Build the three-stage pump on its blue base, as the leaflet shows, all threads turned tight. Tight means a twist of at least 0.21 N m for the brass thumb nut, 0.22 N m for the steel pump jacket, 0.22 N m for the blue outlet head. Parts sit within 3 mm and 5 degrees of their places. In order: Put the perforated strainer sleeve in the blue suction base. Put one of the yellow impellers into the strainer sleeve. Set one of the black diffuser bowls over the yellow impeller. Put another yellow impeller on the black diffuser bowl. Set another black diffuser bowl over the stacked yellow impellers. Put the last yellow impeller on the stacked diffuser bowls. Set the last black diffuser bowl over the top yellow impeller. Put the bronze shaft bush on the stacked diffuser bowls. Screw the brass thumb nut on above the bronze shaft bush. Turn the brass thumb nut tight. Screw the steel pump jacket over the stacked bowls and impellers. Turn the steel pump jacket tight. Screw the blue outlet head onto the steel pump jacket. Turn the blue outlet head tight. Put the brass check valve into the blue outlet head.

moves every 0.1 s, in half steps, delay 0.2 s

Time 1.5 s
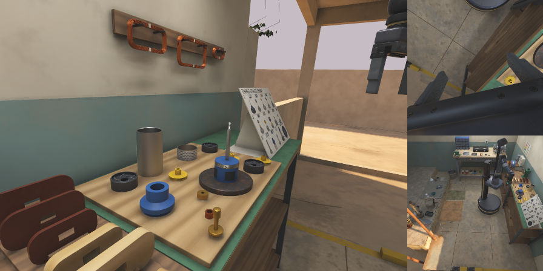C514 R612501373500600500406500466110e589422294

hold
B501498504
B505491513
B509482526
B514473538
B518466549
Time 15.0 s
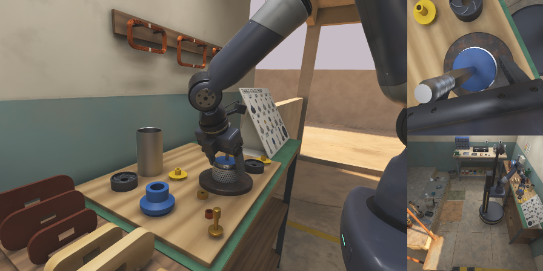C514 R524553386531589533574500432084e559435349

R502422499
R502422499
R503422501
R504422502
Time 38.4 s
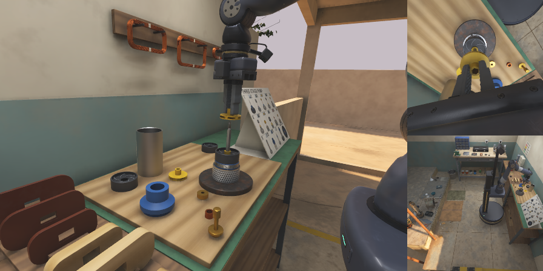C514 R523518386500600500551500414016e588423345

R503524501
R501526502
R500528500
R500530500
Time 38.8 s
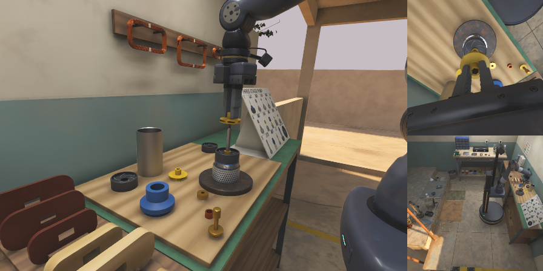C514 R523521386500600500551500414017e587423346

R502542499
R503554501
R501554502
R501546502
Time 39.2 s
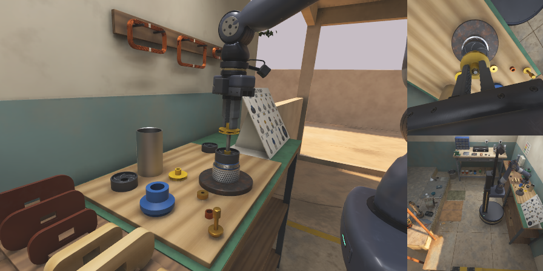C514 R523529386500600500551500414017e583424348

R501532502
R503520501
hold
hold
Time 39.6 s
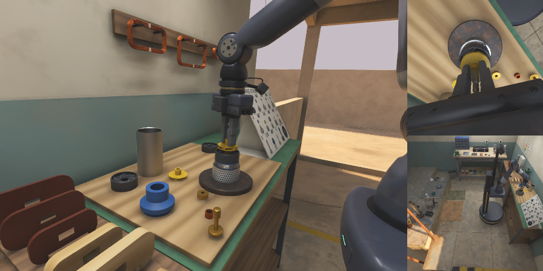C514 R523539386500600500551500414017e578426351

R500500500
hold
R500500500500500500511
hold
hold
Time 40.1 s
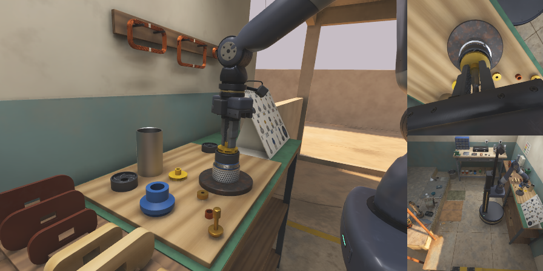C514 R523540386500600500551500414017e578427351

R503498501
R503494501
R503476501
R502454499
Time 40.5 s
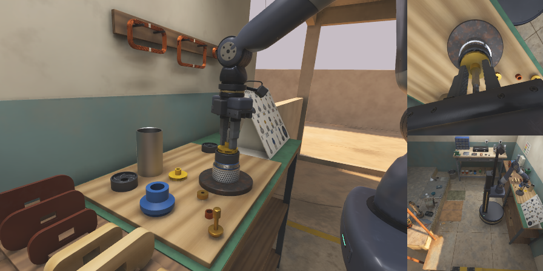C514 R523540386500600500551500414028e578427351

R502434499
R499428498500500500540
R491438492500500500540
R477458481500500500540
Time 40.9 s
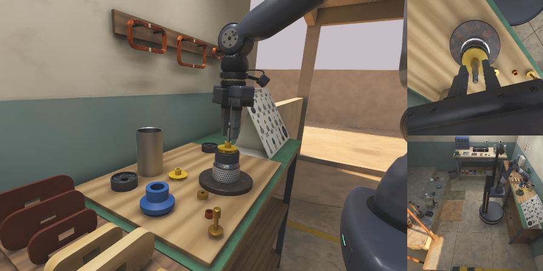C514 R523529386500600500551500414028e584424347

R451474464500502500540
R425488451500502500540
R408502449500502500540
R401510458500502500540
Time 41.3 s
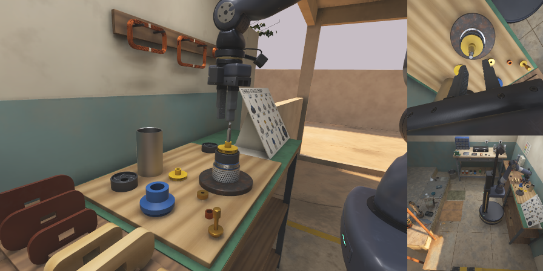C514 R517521382500600500550500414028e584424345

R400518468500502500538
R398526476
R400534487498502501500
R400540495498504501500
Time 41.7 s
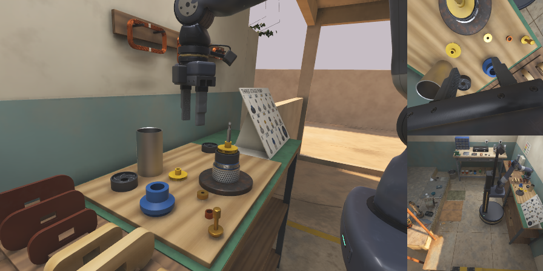C514 R496523373500600500549500413064e569429346

R406548506
R410554513
R418564518501502502500
R429574521
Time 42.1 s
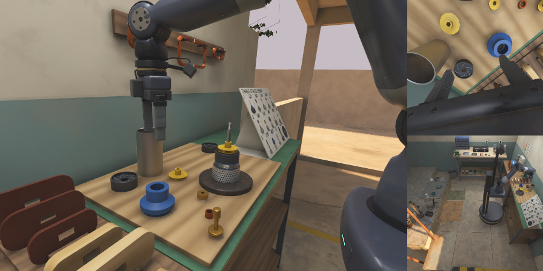C514 R472533372501600500547499412084e545446350

R448578521
R466574517
R484554512
R497534506
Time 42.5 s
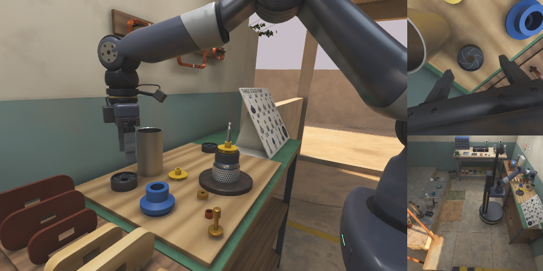C514 R458547375501600500547499412084e535459353

R502516503
hold
hold
hold
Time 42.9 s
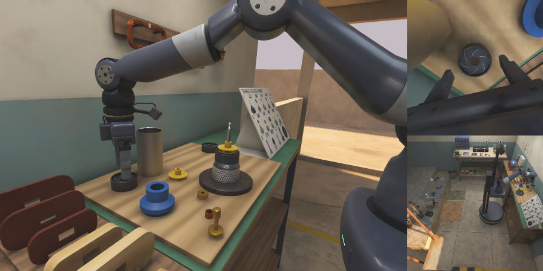C514 R456556376500600500547500412084e531464354

hold
hold
R503496501
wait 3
R504512500
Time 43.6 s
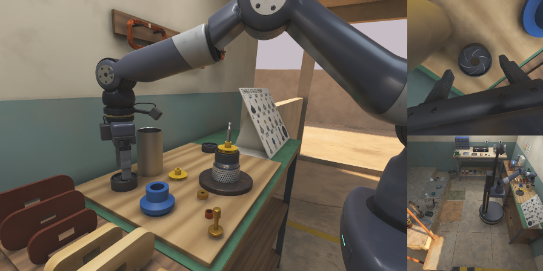C514 R456556377500600500547500412084e531464354

R504526500
R503530501
R503526501500500500493
R503516501
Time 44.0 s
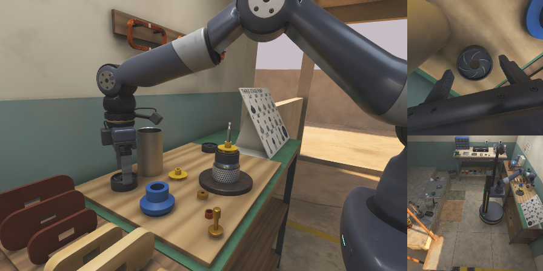C514 R456561376501600500547500412084e530466355

R503508501
R503502501
hold
R503498501498500501482
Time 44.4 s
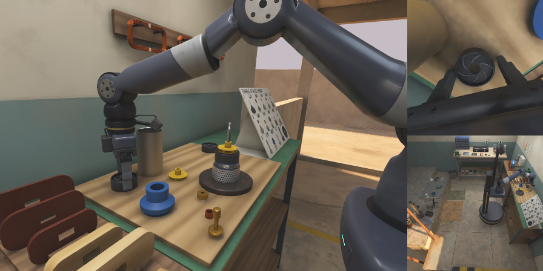C514 R457563377501600500547500412077e530467355

hold
hold
hold
R502494499500500500490
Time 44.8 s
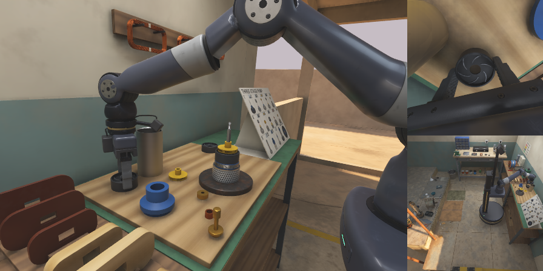C514 R457563377500600500547499411064e530467355

R504478500500500500490
R508456498501500502490
R519432493
R534418487
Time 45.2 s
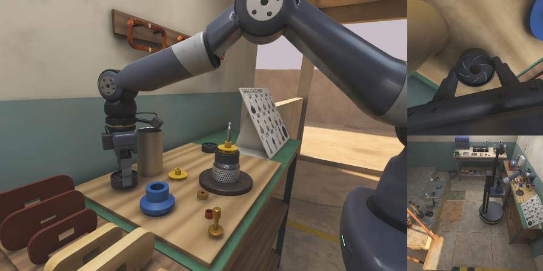C514 R457560376500600500547500411064e530466355

R548414484
R562422483
R570428485
R576434488
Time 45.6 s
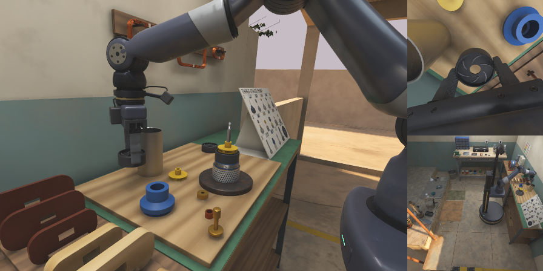C514 R465544373499600500547500411064e539453352

R581440492
R586444496
R588448504
R589454511
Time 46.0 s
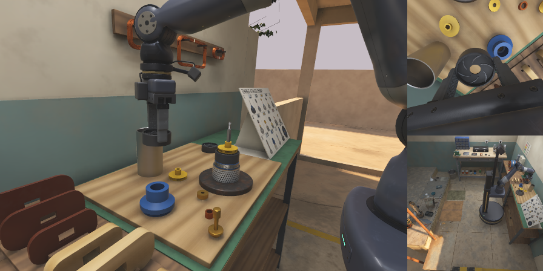C514 R483528371499600500546500411064e558435348

R592458518
R590464524
R589470534
R586474540
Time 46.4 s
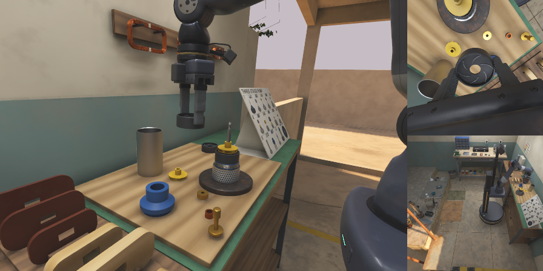C514 R500520373499600500546500411064e571428346

R579484544
R570496545
R548508535
R525514523
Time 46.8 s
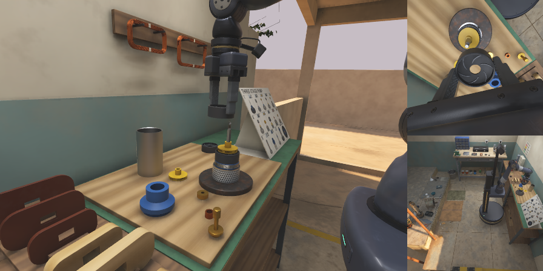C514 R520516383499600500547500411064e587423344

R510510510
hold
hold
hold
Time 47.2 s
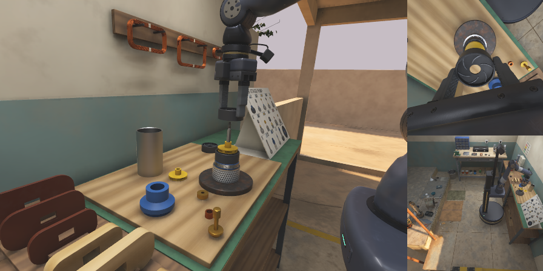C514 R523518386500600500547500411064e588423345

hold
hold
R500500500
hold
R500500500
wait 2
R501508502500500500505
R501520502
R501532502
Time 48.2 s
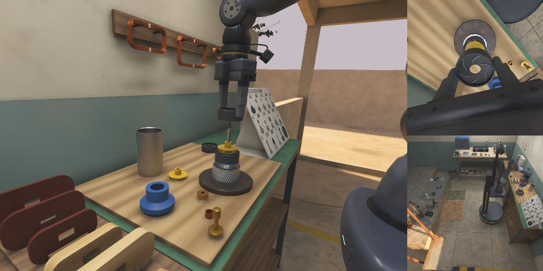C514 R523518386500600500547500411064e588423345

R501542502
R500552500
R502556499
R502550499
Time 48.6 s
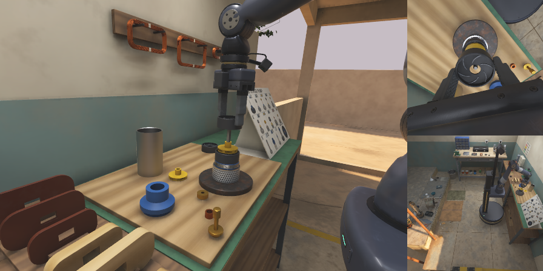C514 R523526386500600500547500411064e584424347

R503542501
R501530502
R500520500
R502514499
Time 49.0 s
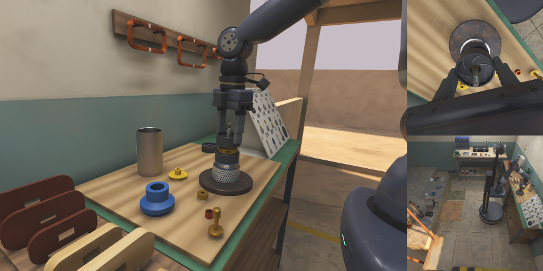C514 R523537386500600500547500411064e579426350

R502512499
R501508502
hold
hold
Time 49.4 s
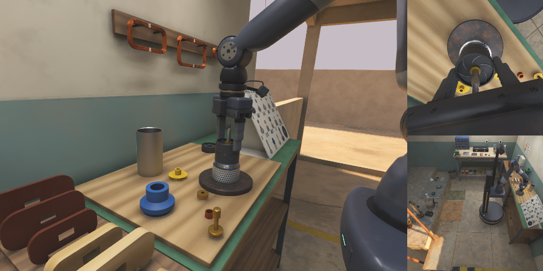C514 R523540386500600500547500411064e578427351

R502502499500500500512
hold
R501500502
R501498502
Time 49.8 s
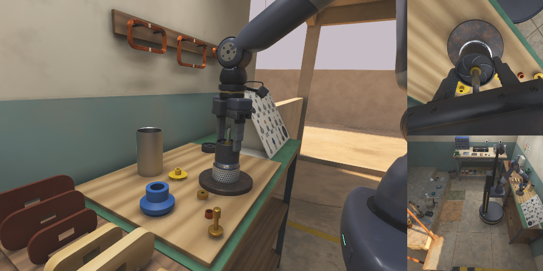C514 R523541386500600500547500411073e578427351

R500494500
R502476499
R503454501
R503436501
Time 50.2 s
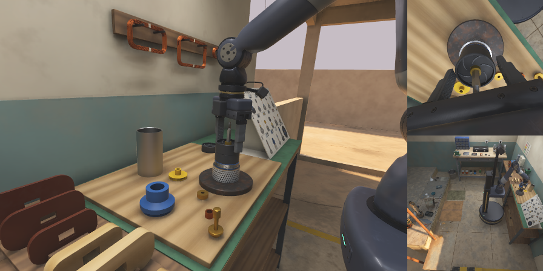C514 R523540386500600500547500411076e579426350

R500424500
R497416499500494500500
R491414501500484500500
R477436504500462500500
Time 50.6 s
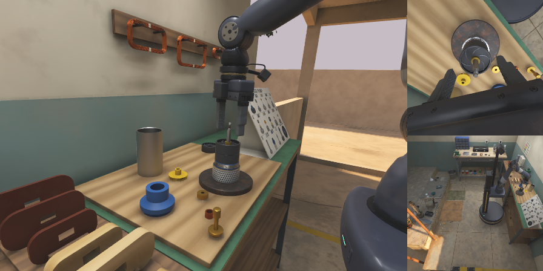C514 R523525386500600500547500412076e586423346

R460462507500440500500
R447496508499422498500
R441524506499412498460
R440548507500410500500
